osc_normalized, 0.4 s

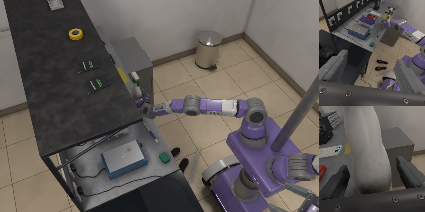R 481 -738 82, 0 -97 -26, -100 0 0, 94. L 340 273 570, 30 -82 -49, -94 -34 -1, 94. Camera 852 386 1497, -26 -55 -80, -90 43 1

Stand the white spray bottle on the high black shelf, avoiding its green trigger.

[-0.001, -0.033, -0.011, 0.000, 0.000, 0.000, -1.00, 0.000, 0.000, 0.000, 0.000, 0.000, 0.000, -1.00]
